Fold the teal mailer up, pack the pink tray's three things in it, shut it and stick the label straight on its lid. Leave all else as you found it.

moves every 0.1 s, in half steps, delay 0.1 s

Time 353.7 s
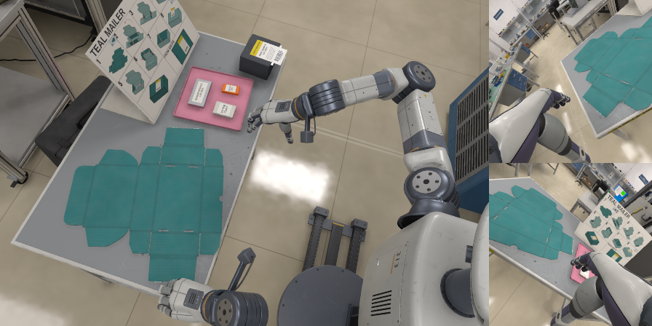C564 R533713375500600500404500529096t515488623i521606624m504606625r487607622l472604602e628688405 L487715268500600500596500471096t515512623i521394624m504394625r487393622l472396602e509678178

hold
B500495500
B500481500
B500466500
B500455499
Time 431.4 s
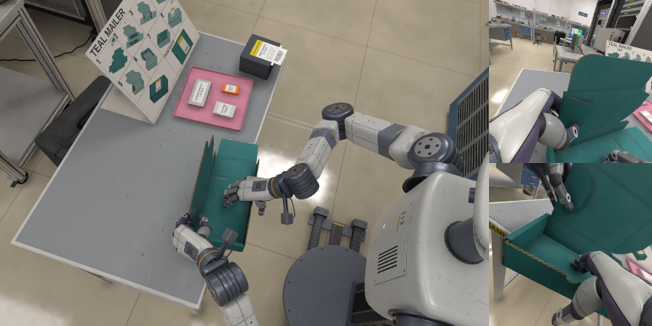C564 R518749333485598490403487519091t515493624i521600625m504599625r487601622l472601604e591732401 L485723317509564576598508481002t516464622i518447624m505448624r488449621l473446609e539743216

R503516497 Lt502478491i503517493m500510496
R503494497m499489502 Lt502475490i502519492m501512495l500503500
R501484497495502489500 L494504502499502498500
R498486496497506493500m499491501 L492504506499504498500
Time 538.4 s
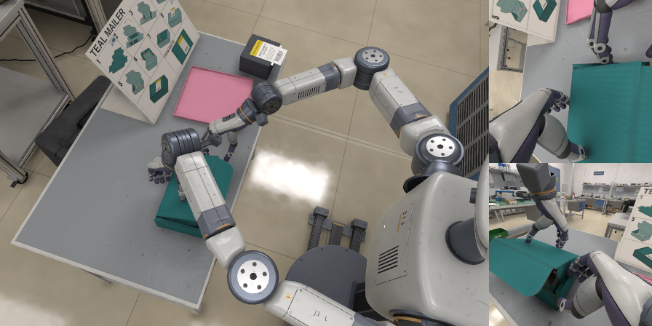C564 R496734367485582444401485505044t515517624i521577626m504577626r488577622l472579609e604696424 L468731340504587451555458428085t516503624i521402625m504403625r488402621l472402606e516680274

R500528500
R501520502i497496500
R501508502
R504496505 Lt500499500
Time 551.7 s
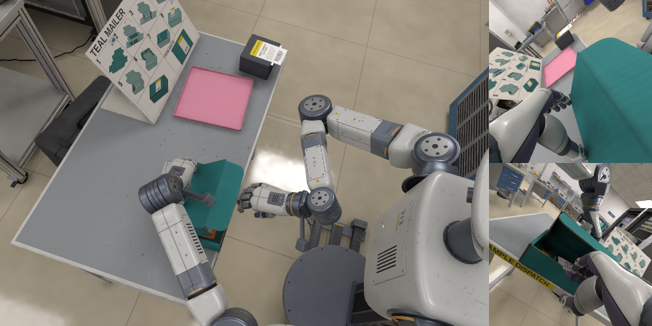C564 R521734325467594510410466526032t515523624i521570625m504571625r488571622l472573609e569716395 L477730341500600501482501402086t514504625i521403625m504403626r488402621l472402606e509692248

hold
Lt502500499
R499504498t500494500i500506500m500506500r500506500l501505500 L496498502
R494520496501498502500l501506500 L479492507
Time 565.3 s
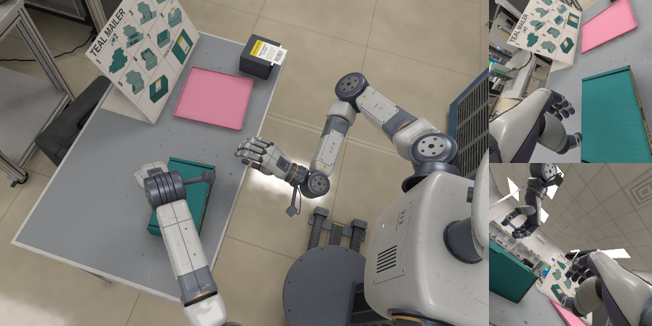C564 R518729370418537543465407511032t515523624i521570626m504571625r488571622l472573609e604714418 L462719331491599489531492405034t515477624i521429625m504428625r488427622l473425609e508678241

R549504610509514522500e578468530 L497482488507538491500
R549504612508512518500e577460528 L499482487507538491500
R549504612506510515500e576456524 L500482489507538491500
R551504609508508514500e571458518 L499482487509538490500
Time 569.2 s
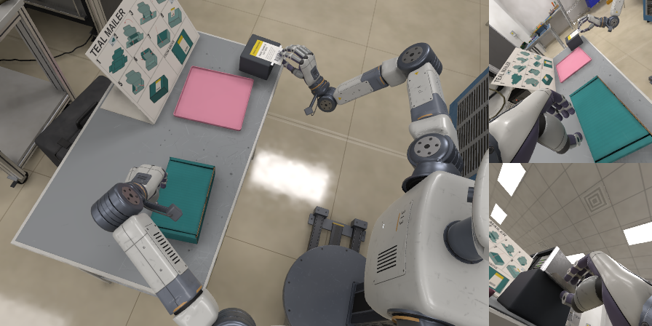C564 R550733466420509559491400503015t515531625i521560626m504562625r488560622l472563609e641691426 L461712328501600502482502402036t515479625i521428625m504427625r488427622l473425609e508680246

Rt500505500i500494500m500495500r500494500l500494500
Rt500505500i500493500m500495500r500494499l500494500
Rt500505500i499498499m500495500r500495499l500494500
Rt500505500i499499499m500495500l500495500
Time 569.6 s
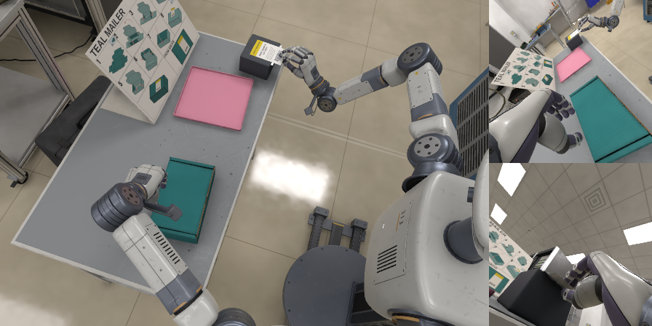C564 R550733466420509559491400503004t515536625i522555627m504556625r487553622l472557609e641691426 L462712327501600502482502402036t515479625i521428625m504427625r488427622l473425609e508680246

Rt500506500i499499499m500495500r500499500
Rt500502499i500495498m500500499l500495500
Rt500505498i500492498m500499499r500499500
Rt501509496i500490497m500498498
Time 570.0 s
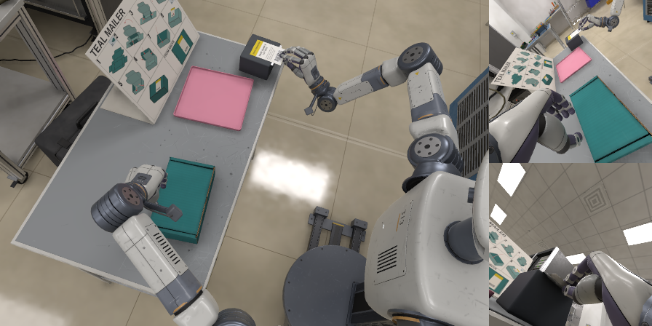C564 R550733466420509559491400503000t515540625i521552626m504553625r487552622l472551610e641691426 L462712327501600502482502402036t515479625i521428625m504427625r488427622l473425609e508680246

Rt501511496r500498499
R500504500i499490496
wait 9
R500504500
R504498498
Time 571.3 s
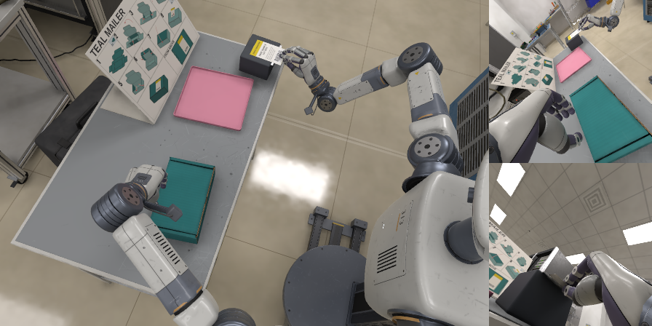C564 R550733466420509559491400503000t516540624i522551626m504552625r487551621l472549610e641691426 L462712327501600502482502402036t515479625i521428625m504427625r488427622l473425609e508680246

R507490497
R513478495501500502500
R518466492502500504500 L502500499
R524454490503500507500i499494498
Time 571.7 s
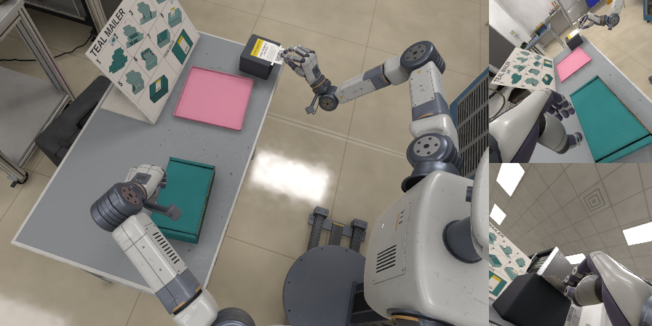C564 R552729465420508559492400503000t515539624i521548625m504553625r487550621l472549610e644688426 L461712328501600502482502402036t515479625i521428625m504427625r488427622l473425609e508680246

R522450491505500511500
R518452492505500511500
R517460493504500509500
R512474497503500507500t502511496m500497498
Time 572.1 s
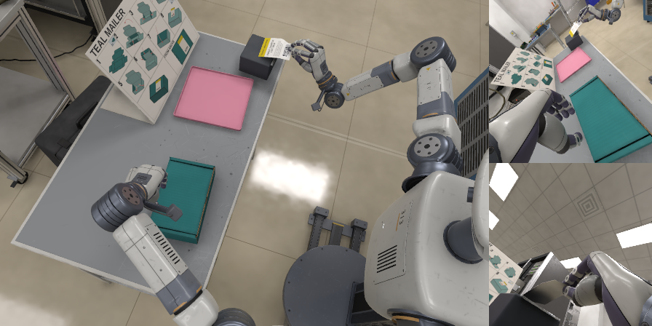C564 R556719464420501560499400500000t515540624i521549625m504553625r487550621l472549610e648684425 L461712328501600502482502402036t515479625i521428625m504427625r488427622l473425609e508680246

hold
hold
Rt502509497i499495498m500497499
Rt502507498i499496499
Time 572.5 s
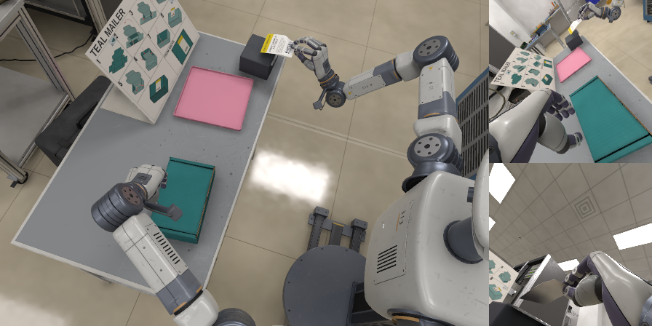C564 R557718464420499560501400500000t515540624i521549625m504553624r487550621l472549610e648683425 L461712328501600502482502402036t515479625i521428625m504427625r488427622l473425609e508680246

R495498487
R486496467497498499500
R474494439496496500500
R465492413496496500500
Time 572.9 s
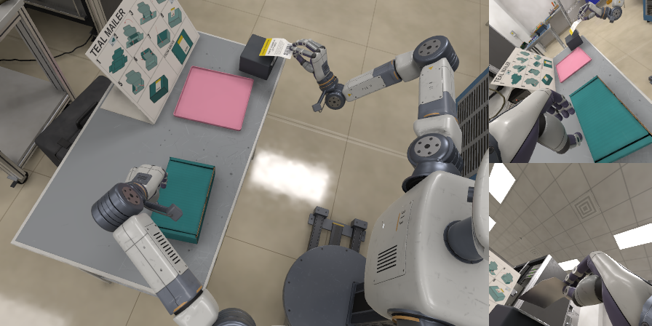C564 R554717458419500559500400501000t515540624i521550626m504553624r487550621l472549610e648683425 L462712328501600502482502402036t515479625i521428625m504427625r488427622l473425609e508680246

R457490394496496500500
R455490389494496501500
R452492392494496501500t502508497i499494498
R448496394494494501500t503510497
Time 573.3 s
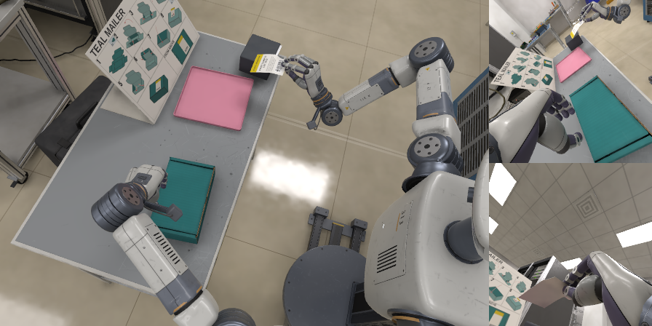C564 R546716436418503557500400505000t515540624i521550626m504553624r487550621l472549610e645687426 L462712328501600502482502402036t515479625i521428625m504427625r488427622l473425609e508680246

R443500396494494501500i499493498e444540506
R439502398494494501500e428542504
R434502400496496502500m501497499e420548501
R434506400496496500500
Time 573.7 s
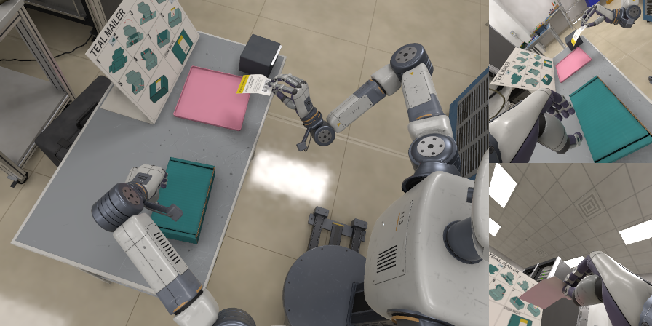C564 R534716416416505554501400509000t515540624i520551626m504553625r487550621l472549610e632695427 L462712328501600502482502402036t515479625i521428625m504427625r488427622l473425609e508680246

R436506399494496501500
R436506401494494501500
R436506399494494501500
R436504401494496501500e403552467
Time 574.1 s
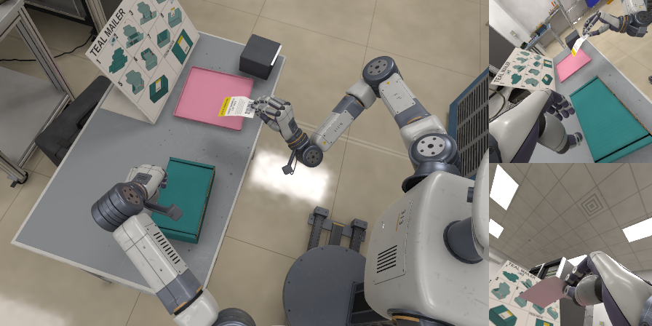C564 R522717398415506552500401513000t515540624i521551626m505553625r487550621l472549610e619705424 L462712328501600502482502402036t515479625i521428625m504427625r488427622l473425609e508680246

R436504399494496501500e400548460
R434504400496496500500m500496498e403546450
R436504399496496500500
R436504399494494501500e424558432
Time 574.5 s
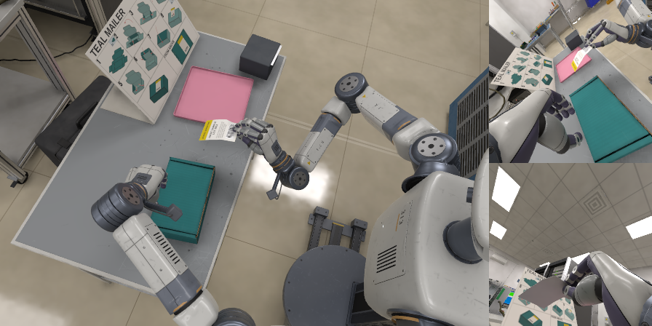C564 R508718375413508549500401517000t515540624i521551626m504552625r487550621l472549610e595717413 L461712328501600502482502402036t515479625i521428625m504427625r488427622l473425609e508680246

R436506399494494501500
R436506401494496501500
R436506401494496501500
R436506401493496499500m500496498e427524416
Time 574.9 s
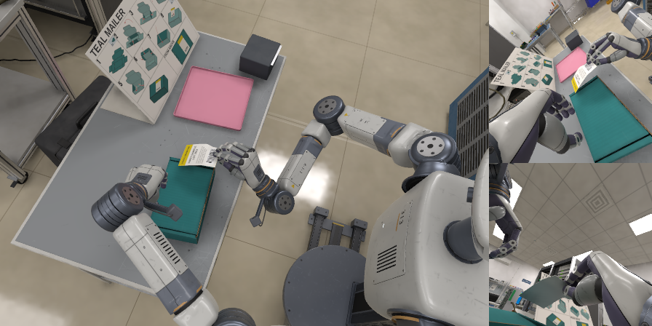C564 R495719355412510546500402522000t515540624i521551626m504552624r487550621l472549610e581728397 L462712328501600502482502402036t515479625i521428625m504427625r488427622l473425609e508680246

R443504411496494500500e437514423
R454502428496496500500e451508436
R472504453
R488502477
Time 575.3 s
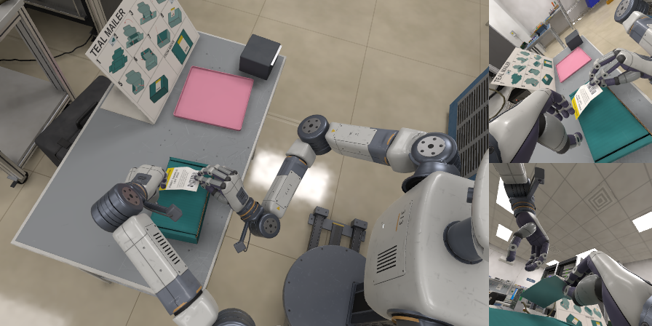C564 R485720340411512544500403525000t515540624i521551626m504552624r487550621l472549610e570730384 L461712327501600502482502402036t515479625i521428625m504427625r488427622l473425609e508680246

R498500494500498500500
hold
hold
hold
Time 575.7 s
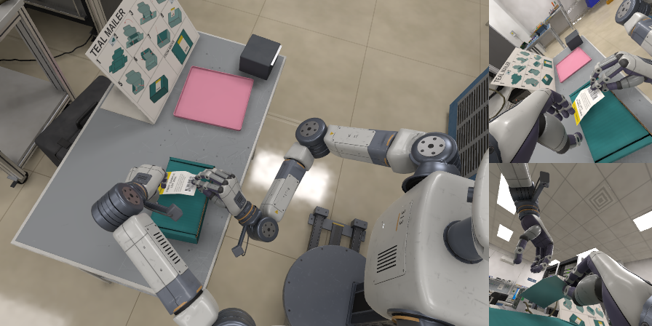C564 R485720340411512543499403525000t515540624i521551626m504552624r487550621l472549610e570730384 L462712328501600502482502402036t515479625i521428625m504427625r488427622l473425609e508680246

hold
R500504500506500499500 L504510516
R502510499514498498500 L511522532
R502512499518498497500 L517538551
R500512500518498497500 L521544560
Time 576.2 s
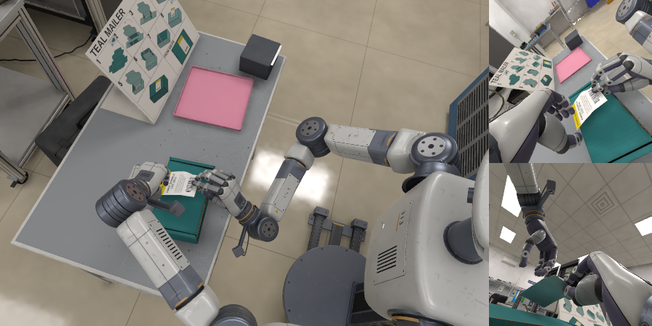C564 R485721339410509544498401517000t515540624i521551626m504552624r487550621l472549610e571730385 L463716333501600502482502402036t515479625i521428625m504427625r488427622l473425609e509682250

R501510497519498498500 L520540557
R501510497519498498500 L516530543
R502506499 L508518523
R500502500504498498500 L504506509
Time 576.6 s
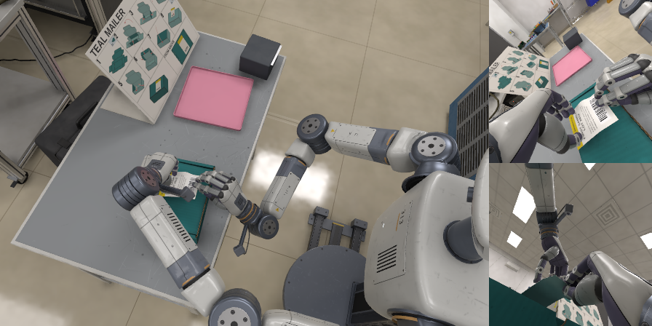C564 R485723339410506544497400506000t515540624i521551626m504552624r487550621l472549610e571729386 L467722342501600502482502402036t515479625i521428625m504427625r488427622l473425609e510684256

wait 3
R500500500
hold
hold
R500498500
hold
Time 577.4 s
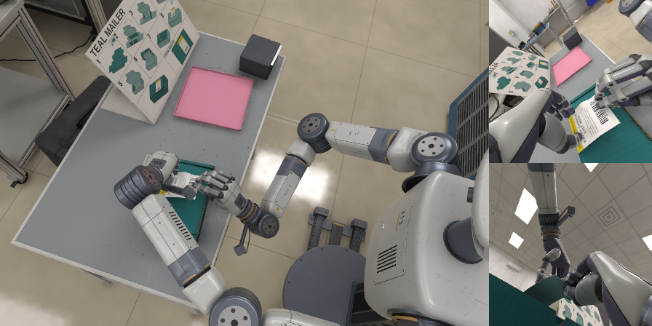C564 R485723339410506543496400506000t515540624i521551626m504552624r487550621l472549610e572729387 L467722342501600502482502402036t515479625i521428625m504427625r488427622l473425609e510685256

hold
hold
R503508501496500502500
R503512501494498502500 L500504500
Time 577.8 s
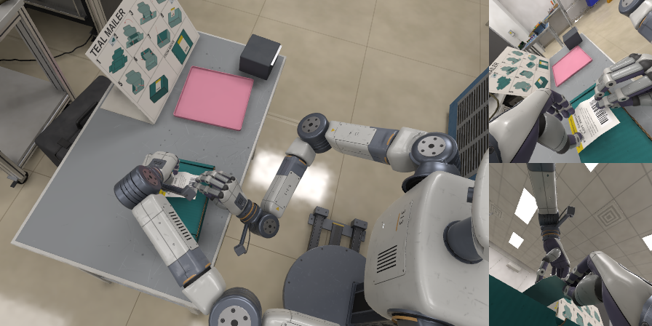C564 R485723339410506543497400507000t515540624i521551626m504552624r487550621l472549610e572729387 L467722342501600502482502402036t515479625i521428625m504427625r488427622l473425609e510685256

R503512501 L500518500
L500534500
L500544500
L500544500e499514498
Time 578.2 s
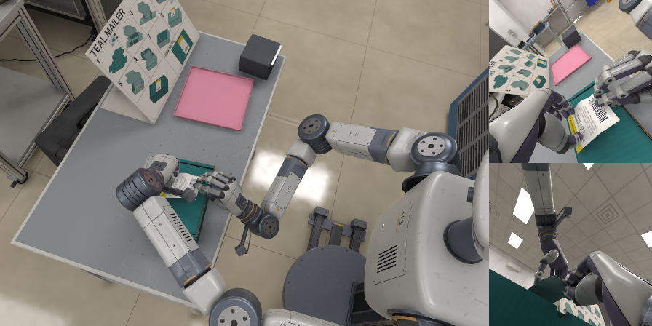C564 R485725339409506542497400508000t515540624i521551626m504552624r487550621l472549610e572730387 L467728342501600502482502402036t515479625i521428625m504427625r488427622l473425609e510688256

L500536500e501514497
L500528500e501510497
L500518500e502510499
hold
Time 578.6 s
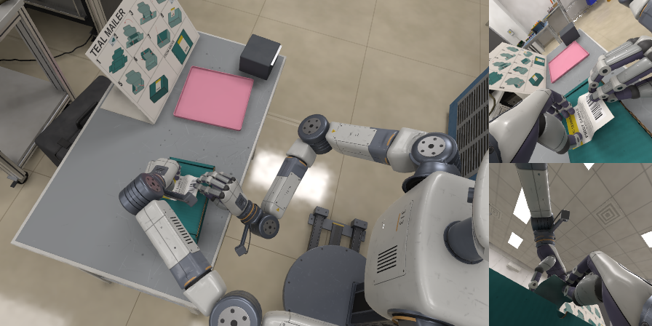C564 R486725339409506542497400508000t516539625i520550626m504552624r487550621l472549610e572730387 L467732342501600502482502402036t515479624i521428625m504427625r488427622l473425609e510689256

R498500501t501510496i500494498m500496497
hold
hold
R498498501t500505498i500497499m500498499
